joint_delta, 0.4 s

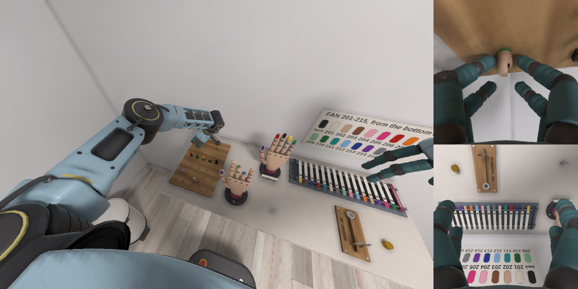R joints 113 72 -93 109 103 -106 -51, 419 -329 316, 0 0 -100, 0 100 0, 112, tips 19 -66 131, 19 66 131, -19 66 131, -19 -66 131. L joints 87 19 -125 56 -100 72 -149, 603 295 36, 12 48 -87, -97 23 0, 23, tips 18 20 131, 19 -20 131, -19 -20 131, -19 20 131. Torso joints 719. Base. Camera 128 25 617, 63 22 -75, 33 -94 0

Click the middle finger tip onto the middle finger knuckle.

L500500500500500500500487t500492500i500506500m500508500r500492500 B500500500
